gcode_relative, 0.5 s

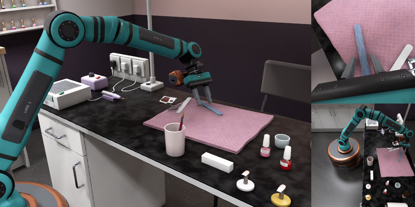R 873 281 27, 21 -51 -84, -92 -38 0, 43. Camera 635 -939 529, 2 93 -38, 100 -4 -5

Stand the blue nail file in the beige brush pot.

G91 G1 X0.5 Y-0.7 Z0.1 A0.0 B0.1 C0.0 S0.0
